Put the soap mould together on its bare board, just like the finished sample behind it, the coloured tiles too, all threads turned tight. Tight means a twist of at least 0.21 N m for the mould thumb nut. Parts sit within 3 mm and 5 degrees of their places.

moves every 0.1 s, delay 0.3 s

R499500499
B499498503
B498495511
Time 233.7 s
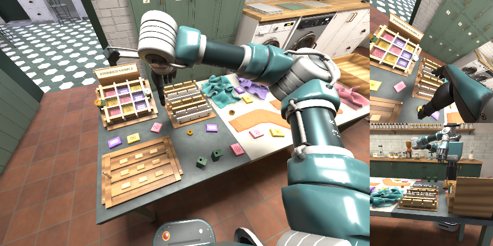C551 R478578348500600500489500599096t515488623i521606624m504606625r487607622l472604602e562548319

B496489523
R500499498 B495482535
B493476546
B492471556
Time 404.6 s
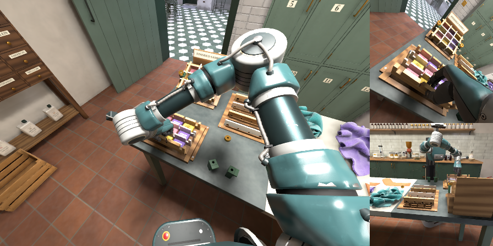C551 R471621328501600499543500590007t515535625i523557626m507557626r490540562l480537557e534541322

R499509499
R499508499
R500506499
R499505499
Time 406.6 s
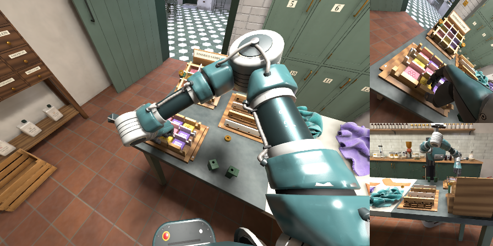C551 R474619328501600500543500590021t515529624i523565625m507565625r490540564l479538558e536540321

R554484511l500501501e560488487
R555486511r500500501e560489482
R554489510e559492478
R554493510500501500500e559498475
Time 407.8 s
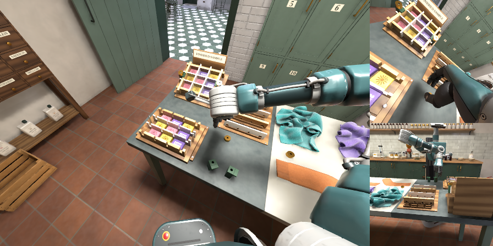C551 R537613343500600500543500590021t515529624i523565625m507565625r490540566l479539559e599539294

R549514510e525525463
R544514508e520522467
R531514505e512514479
R518512503
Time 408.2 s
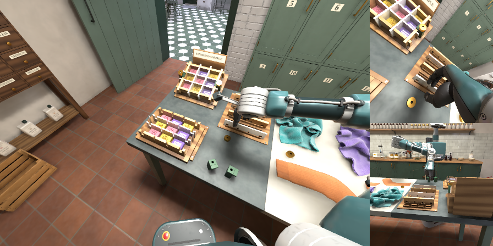C551 R558619348500600499544501590021t515529624i523565625m507565625r490540566l479539559e612548278

R507509501
hold
R500500499
R500499499
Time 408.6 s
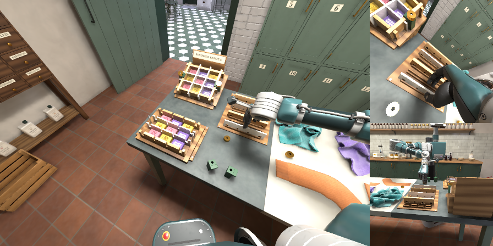C551 R566624349500600499544500590021t515529624i523565625m507565625r490540566l479539559e615554273

hold
hold
hold
hold
hold
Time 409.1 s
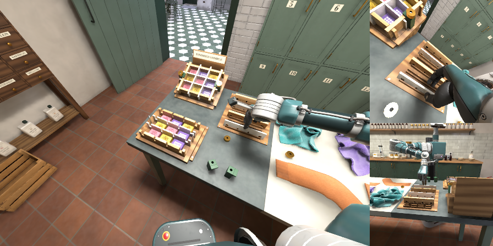C551 R566625349500600500544500590021t515529624i523565625m507565625r490540566l479539559e615554272

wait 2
R499501499
R500505500
R500510500
R500513499
R499511498
R499507499
R499503499
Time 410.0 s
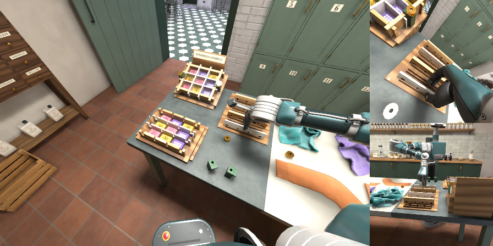C551 R566629349500600500544500590021t515529624i523565625m507565625r490540566l479539559e615554273

hold
hold
hold
R499500499t500504500i500496500m499495500
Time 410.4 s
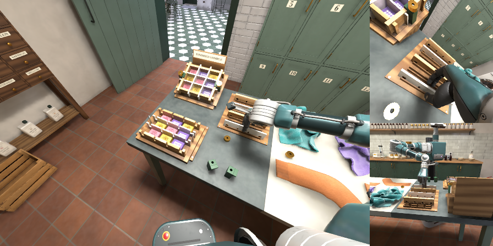C551 R566630349500600500544500590021t515529624i523565625m507565625r490540566l479539559e614555274

hold
Rt500504500m500495500
R499500499t500504500i500496500m500495500
Ri500496500m500495500
Rt500503500m500495500
Rt500503500i500496500m500495500
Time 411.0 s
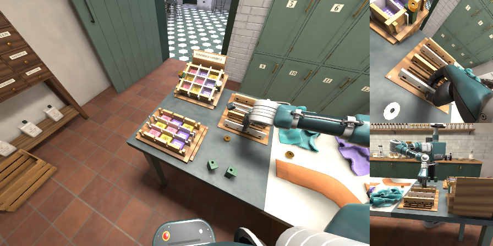C551 R566630349500600500544500590013t515532624i523561625m506560625r490540566l479539559e614555274

Rt500504500i500496500m500495500
Rt500502500i500496500m500499499
Rt500499500i500496500m500500499
Ri500495500
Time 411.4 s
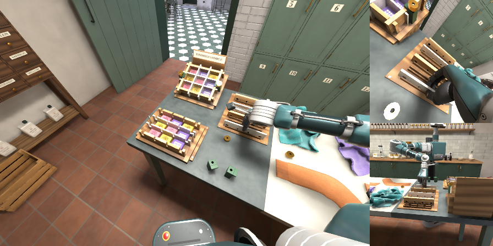C551 R566631349500600500544500590004t515536624i523556625m506554626r490540566l479539559e614555274

Rt500505499i500499500m500496499
Rt501512496i499498498m500494498r500500498l500500498
Rl501498499
Rt501511497m499495498
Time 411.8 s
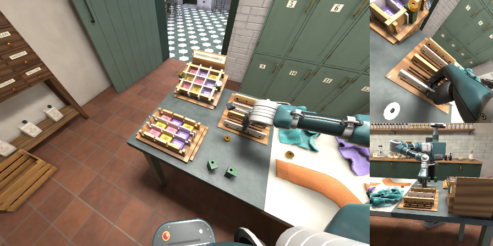C551 R566631349500600500544500590005t515534625i524553626m506555625r490540566l479539559e614555274

Rt500509498i499497499l501498499
Rm499494497l501498500
hold
hold
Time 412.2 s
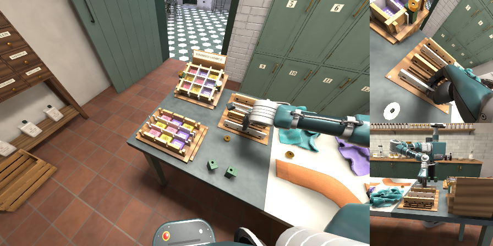C551 R566631349500600500544500590002t515537624i523554625m506554626r490540564l479537558e614555274

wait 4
R499489499
R498477499
R492469499501497500500
R485469499500493500500
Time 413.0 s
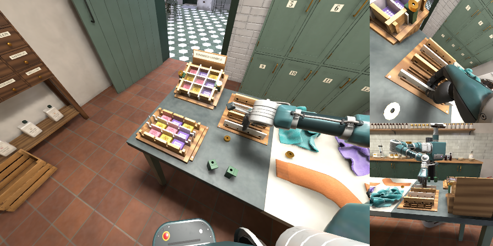C551 R566630349500600500544500590002t515537625i523554625m506554625r490540564l480536558e615555274

R474473500500488500500e498491503
R465478500500484500500e495488509
R460481500500482500500
R459481499500481500500
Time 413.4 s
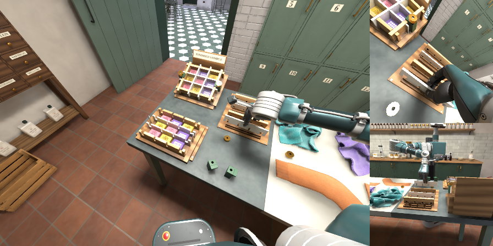C551 R562619349500600500538500592002t515537625i523555625m506553625r490540564l480536558e615552273

R459483499500480501500
R459486499500480501500
R458490499500480500500
R458494499500480500500e487490519
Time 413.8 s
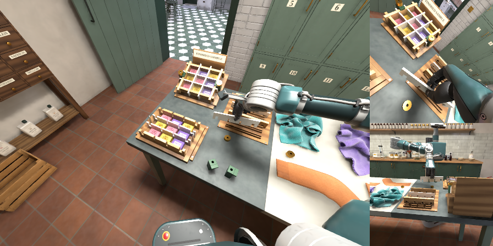C551 R547610349500600500514500599002t515537625i523555625m506553625r490540564l480536558e611547279

R459497499500480500500e486491519
R459497499500481501500e485492519
R459498499500481501500e484495519
R459498499500480501500e481494520
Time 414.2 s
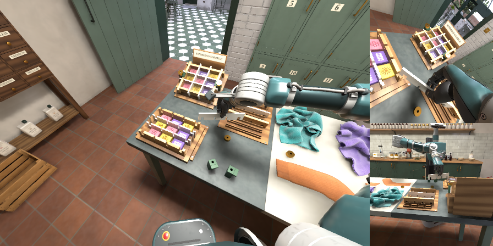C551 R530607349501600500486500599002t515537625i523555625m506553625r490540564l480536558e606544287

R459500499500480500500
R458500499500481500500
R458501499500481501500
R459500499500480501500
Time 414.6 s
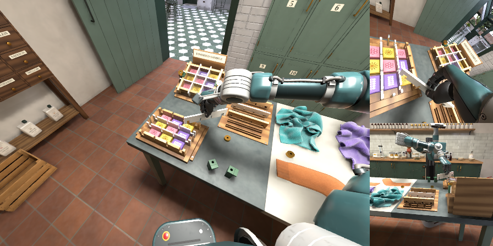C551 R512607349501600500456500590002t515537625i523555625m506553625r490540564l480536558e598541295

R459501499501480501500e476497519
R459502499501480500500
R459503499500481500500
R459503499500481501500
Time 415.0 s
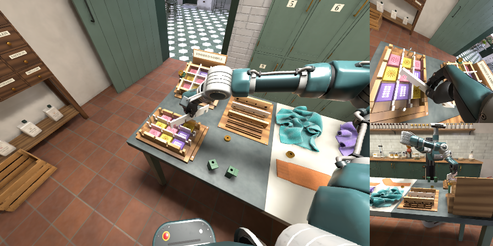C551 R495607349500600500433500574002t515537625i523555625m506553625r490540564l480536558e588540304

R463504498500482501500
R468505498500485501500e476505514
R477509499500489500500
R485511499500493500500
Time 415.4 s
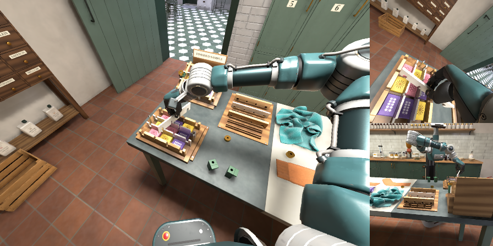C551 R481609349500600500418500557002t515537625i523555625m506553625r490540564l480536558e577541312

R493509499
hold
R499501498
hold
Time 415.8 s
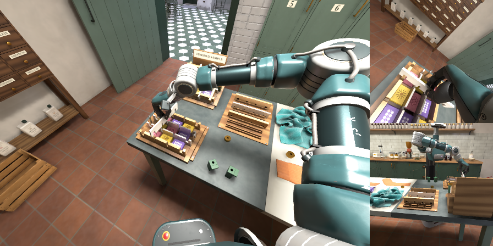C551 R473613348500600500410500544002t515537625i523555625m506553625r490540564l480536558e571543315

hold
hold
hold
hold
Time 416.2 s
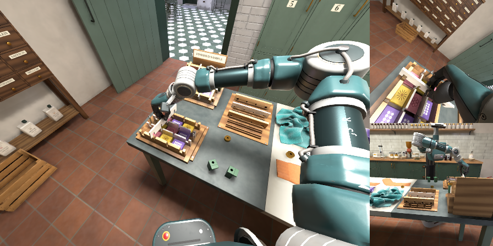C551 R473613348500600500410500544002t515537625i523555625m506553625r490540564l480536558e571543315

hold
R498500500501496498500
R496501501501493497500
R496504500500494497500
R498508499
R500511499
R500512499
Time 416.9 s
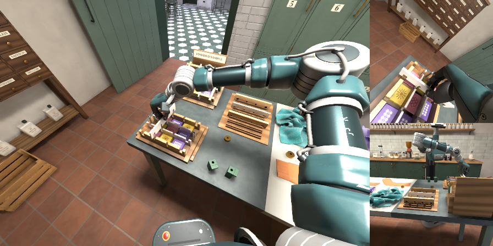C551 R472615349503600501408503538002t515537625i523555625m506553625r490540564l480536558e569544316

R500513499
R499512499
R499511499
R499511499e498502501
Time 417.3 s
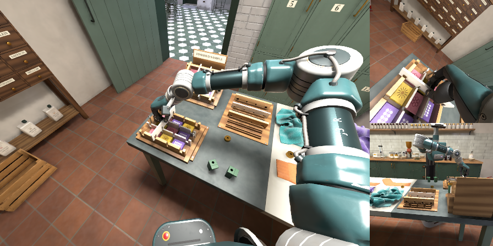C551 R472619349503600501408503538002t515537625i523555625m506553625r490540564l480536558e569547317

R499511499e498502501
R500511500e499505501
R499508499
R499506498
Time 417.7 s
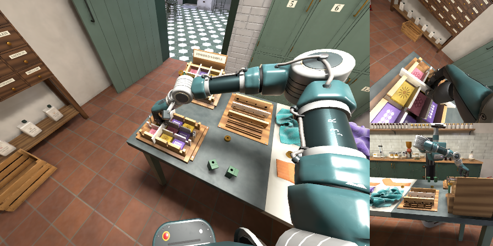C551 R472624349503600501408503538002t515537625i523554625m506553625r490540564l480536558e568548317

R499503498
R499502499
hold
hold
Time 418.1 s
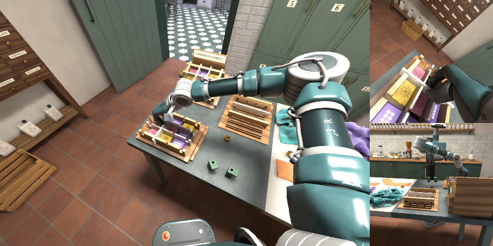C551 R472626349503600501408503538002t515537625i523554625m506553625r490540564l480536558e567549317

Rt500507498i500498499m500496498
R500499499t500502500i500499500m500499500
Rt500499500i500501500m500501500
Rt500499500i500501500m500501500
R499499499t500498500i500502500m500502500
R499497499t500498500i500503500m500503500
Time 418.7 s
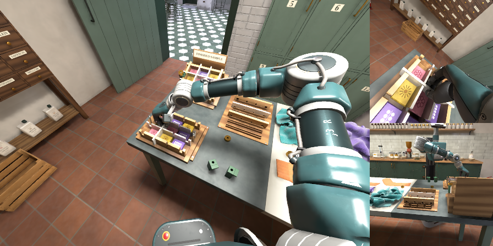C551 R472626349503600501408503538003t516536625i523555625m507554626r490540564l480536558e568549317

R499488499t500495500i500506500m500507500l500501500
R501479499501501500500t500494499i500508500m500509500r500500501
R507475501501504500500
R516479503500507500500l500501500
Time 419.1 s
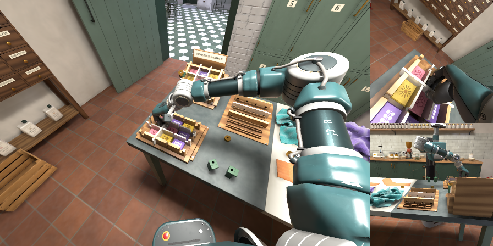C551 R472625349503600500408503538009t515533625i523558625m507557625r490540564l480536558e568549317

R528485508500512500500t500499500r500500501l500501500e522489488
R539492511500517500500l500501500e527492485
R545494512500520500500l500501500e531494482
R546496512500520500500e531498481
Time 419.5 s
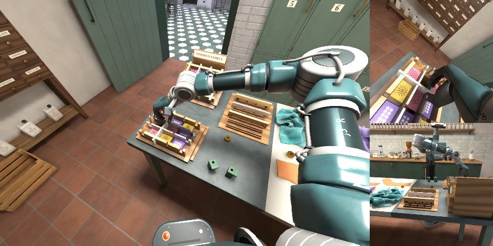C551 R477617350503600501410502544021t515529624i523565625m507564625r490540565l479537558e574544314

R545496512500520500500l500501501e530499480
R546497513500520500500e528502480
R546497513500520500500l500501501e526502480
R546499513500520500500e523502481
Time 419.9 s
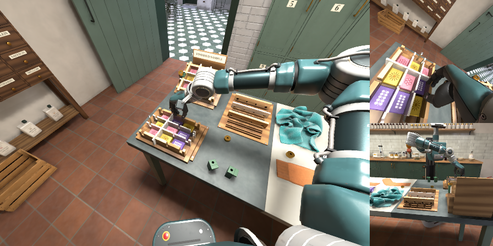C551 R495615356502600500426502567021t515528624i523565625m507565625r490540566l479538558e586543306

R546500513500520500500
R546500513500520499500
R546501512501520499500
R546502512501520499500
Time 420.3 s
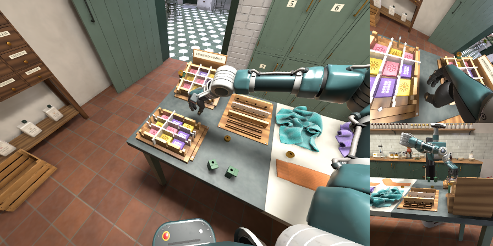C551 R516614362501600499450501587021t515528624i523565625m507565625r490540566l479539560e596544298

R547503512501520500500e513504485
R546503513500520500500
R546503513500520500500
R546504513500520499500
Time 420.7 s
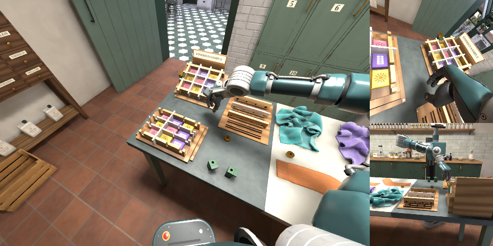C551 R533615367501600499473501596021t515528624i523565625m507565625r490540566l479539560e603546292

R546505513501520499500
R546505513501520499500e505503494
R546505512501520500500e503501496
R545506512501520500500
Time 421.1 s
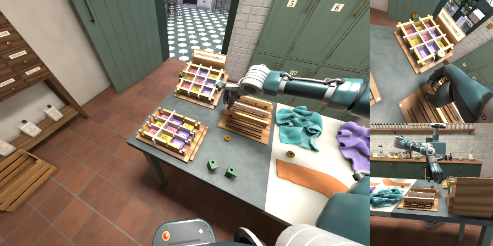C551 R554616374500600499504501600021t515528624i523565625m507565625r490540566l479539560e606548287

R543507511501519499500
R539507510500517499500
R528509507500512499500
R517510505501508500500
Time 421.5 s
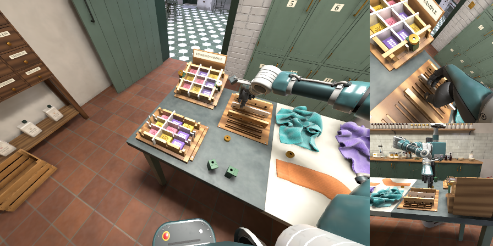C551 R573619380500600500532500595021t515528624i523565625m507565625r490540566l479539560e607549286

R508507502501504499500
R502503500
R499500499
R499500499500500500500
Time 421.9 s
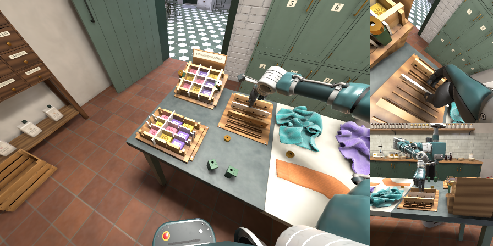C551 R582623382500600500544500590021t515528624i523565625m507565625r490540566l479539560e607551287

hold
hold
hold
R500502497
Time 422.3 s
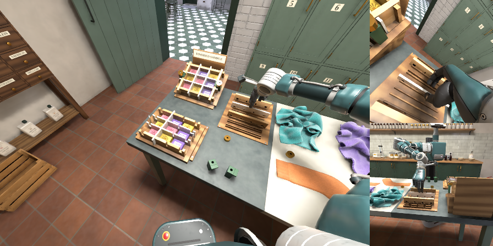C551 R582624382500600500544500590021t515528624i523565625m507565625r490540566l479539560e606551287

R502506496
R502511496
R501514498
R499512499
R499507499
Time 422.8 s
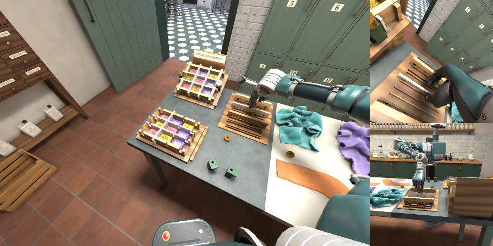C551 R583626382500600500544500590021t515528624i523565625m507565625r490540566l479539560e607552287

hold
hold
R499499499
hold
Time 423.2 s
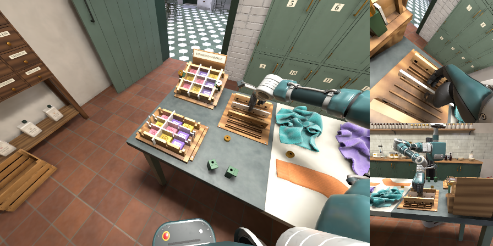C551 R583630382500600500544500590021t515528624i523565625m507565625r490540566l479539560e606553287

hold
R499500499t500505500i500495500m500494500
Re498498503
Rt500505500i500495500m500494500
R499499499t500505500i500495500m500494500
Ri500495500m500494500
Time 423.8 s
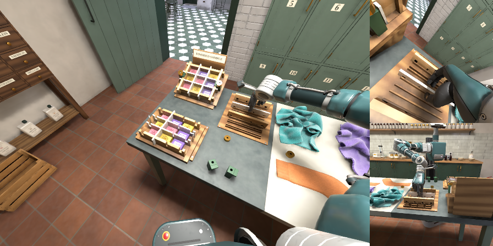C551 R583630382500600500544500590017t515530624i523563625m507562626r490540566l479539560e606553288

Rt500504500i500495500m500494500
Rt499505500i500495500m500495500
Rt499500500i500495500m500499499
Rt500506498i500498499m499496498
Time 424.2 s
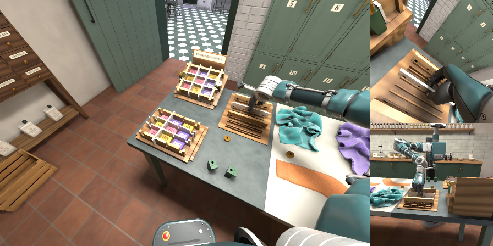C551 R583631382500600500544500590005t516535625i523556626m507555626r490540566l479539560e606553288

Rt501512496i499497498m499494497r500501498l500501498
Rt502517494i498495497m499492496r500500497l501500497
Rl501500497
Ri499493498m499491496r500500497l501501497
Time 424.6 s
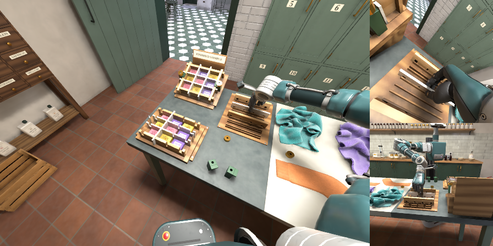C551 R583631382500600500544500590002t515536625i524554625m506553626r490540566l479539559e606553288

Rm499493497l502498499
Ri499493497l501499500
hold
Rm500492496l501499501
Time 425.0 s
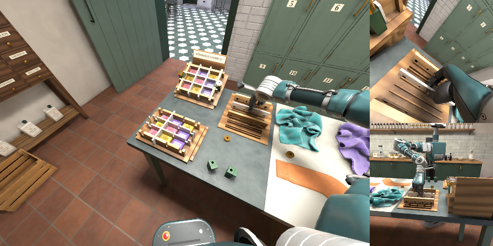C551 R583631382500600500544500590001t515537624i524554626m506554626r491540562l480539556e606553288

hold
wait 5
R499488499
R497477498
R492468496500497500500
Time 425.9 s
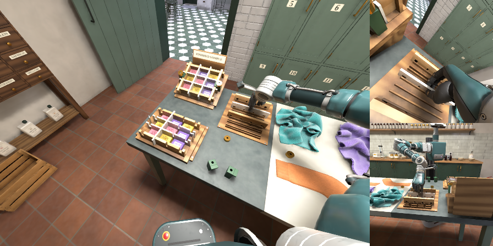C551 R583631382500600500544500590001t516537624i524554625m507554626r491540562l480537557e606553288

R485468493500493500500
R473471489500488500500
R463476485500484500500e504492492
R458482483500481500500e502493495
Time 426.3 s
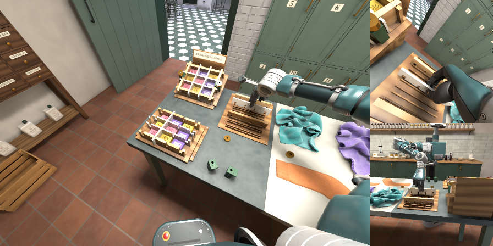C551 R580620380500600500540499592001t516537624i524554625m507554626r491540562l480537557e608550285

R458486483500481500500e501495497
R457489482500480500500e500497499
R457491482500480500500e499498501
R457492482500480501500e498497502
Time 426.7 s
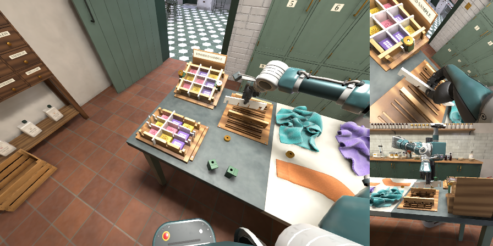C551 R563611374501600501514499599001t516537624i524554625m507554626r491540562l480537557e609547283

R457492483500481501500e497496504
R458493483500481500500e495495506
R457494482500480500500
R457496482500480500500
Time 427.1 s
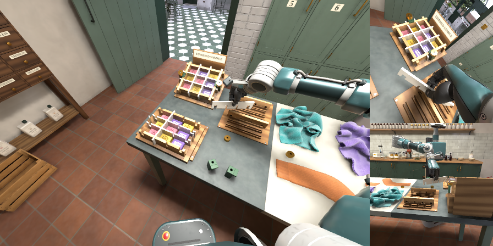C551 R548609367500600501489499599001t516538624i524554625m507554626r491540562l480537557e608546284

R457496482500480501500
R458498482500481501500
R458499483500481501500e488494514
R457500483500480500500
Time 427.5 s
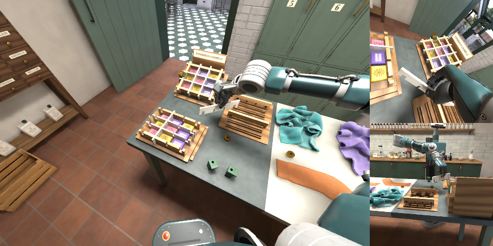C551 R530607361501600502462499593001t516538624i524554625m507554626r491540562l480537557e605544288

R457500483500480500500
R458502482500480500500
R458501482500481501500
R458502482500481501500e481497518
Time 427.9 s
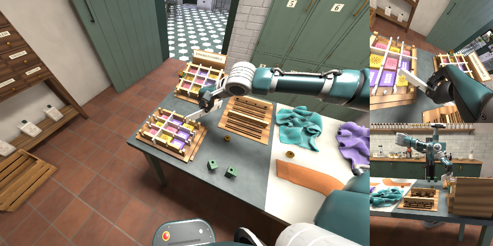C551 R514607354500600502438499579001t516538624i524554625m507554626r491540562l480537557e600542294

R458503482500481501500e478497519
R462504484500482500500
R467505486500485500500
R476508490500489501500
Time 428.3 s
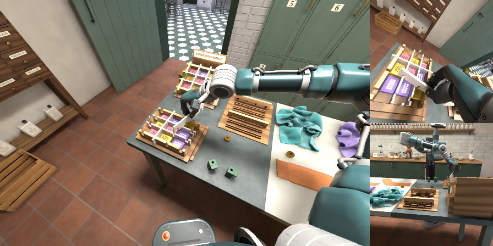C551 R497608347499600502419498559001t516538624i524554625m507554626r491540562l480537557e592541302

R485511493500493501500
R493509496
R497504498
hold
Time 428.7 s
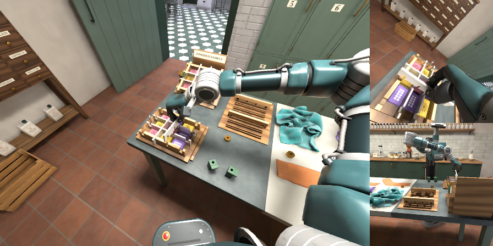C551 R487612342499600501410498544001t516538624i524554625m507554626r491540562l480537557e585542307

R499500499
hold
R499500499
hold
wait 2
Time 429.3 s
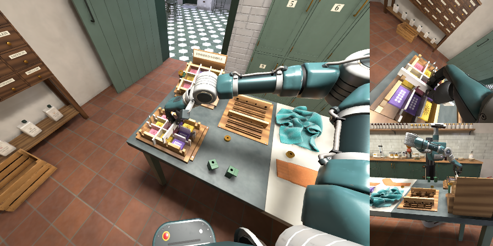C551 R486613342498600502410498544001t516538624i524554625m507554626r491540562l480537557e585543307

R499502499501499497500
R499504499502498496500
R498507499502498496500
R499509498
R499511498
R499512498e498504502
